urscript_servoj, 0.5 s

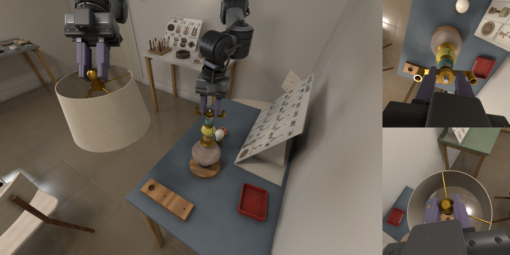R joints 44 0 -19 69 -10 -65 23, 774 -97 1261, 72 9 -69, 14 -99 1, 26. L joints 44 -1 -2 46 -49 -89 -143, 631 167 1069, 0 0 -100, 26 97 0, 37. Torso joints 689. Base. Camera 1105 139 1428, -73 -6 -68, -8 100 0
servoj([0.7702, 0.0004, -0.3315, 1.2010, -0.1829, -1.1282, 0.3955]) # right
rq_move(185) # right
servoj([0.7705, -0.0198, -0.0339, 0.7977, -0.8615, -1.5615, -2.5028]) # left
rq_move(156) # left
set_torso([0.689])
set_base([0.000, 0.000, 0.0000])

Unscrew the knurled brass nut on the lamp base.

servoj([0.7704, 0.0004, -0.3313, 1.2018, -0.1830, -1.1285, 0.3954]) # right
rq_move(214) # right
servoj([0.7968, -0.0089, -0.0441, 0.7546, -0.9370, -1.5386, -2.6007]) # left
rq_move(224) # left
set_base([0.000, 0.000, -0.0002])
